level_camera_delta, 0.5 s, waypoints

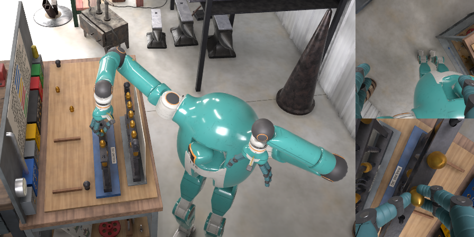R -247 1310 1120, -9 99 -6, -76 -10 -64, 7, tips 0 -12 143, 12 11 145, -12 14 145. L 323 1170 830, 0 100 0, -89 0 45, 126, tips 0 75 145, 12 -74 147, -12 -74 147. Base. Camera 2446, 4 73 68, 100 -6 0

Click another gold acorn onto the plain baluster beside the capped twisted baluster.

R499516500500500500493t500537473i500470482m500468482 L500500500 B500500500
